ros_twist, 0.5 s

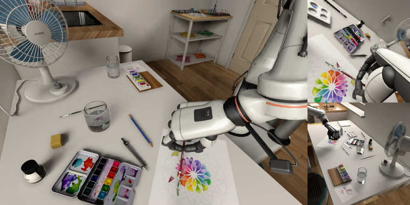R 457 68 44, -13 -17 -98, 81 -59 0, 0, tips 24 56 155, 27 77 156, 9 64 89, -15 61 80, -31 57 75. Base. Camera 686 247 436, -41 -66 -63, -87 48 7

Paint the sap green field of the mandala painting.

twist: {linear: {x: 0.001, y: 0.018, z: -0.011}, angular: {x: 0.00, y: 0.00, z: 0.00}}
gripper: {position: 0.000}
thumb: {thumb_x: 0.000, thumb_y: 0.000, thumb_z: 0.000}
index: {index_x: 0.000, index_y: 0.000, index_z: 0.000}
middle: {middle_x: 0.000, middle_y: 0.000, middle_z: 0.000}
ring: {ring_x: 0.000, ring_y: 0.000, ring_z: 0.000}
little: {little_x: 0.000, little_y: 0.000, little_z: 0.000}
cmd_vel: {linear: {x: 0.000, y: 0.000}, angular: {z: 0.000}}
